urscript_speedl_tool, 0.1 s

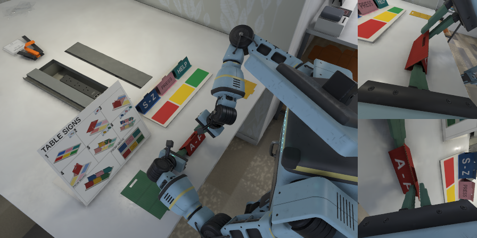R 90 1075 832, -42 86 30, -70 -52 49, 13. L 25 1122 750, 48 49 73, 84 0 -55, 0. Base. Camera 1141, 0 77 64, 100 0 0

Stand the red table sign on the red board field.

speedl(in_tool([0.002, 0.005, -0.003, 0.00, 0.00, 0.00]), a=5) # right
rq_move(255) # right
speedl(in_tool([0.000, 0.000, 0.000, 0.00, 0.00, 0.00]), a=5) # left
rq_move(255) # left
set_base([0.000, 0.000, 0.00])
